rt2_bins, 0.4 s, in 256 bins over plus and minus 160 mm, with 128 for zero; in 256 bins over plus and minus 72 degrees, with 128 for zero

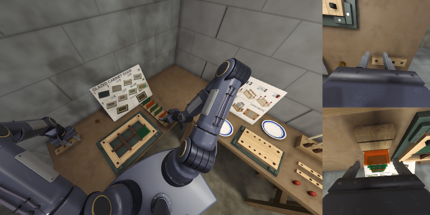R 408 -262 66, 68 21 -70, -30 95 0, 98. L 502 357 74, 0 0 -100, -30 95 0, 39. Base. Camera 37 -34 767, 52 -27 -81, -46 -89 0

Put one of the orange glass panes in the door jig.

0 138 131 118 128 128 128 27 128 128 128 128 128 128 162 128 128 128
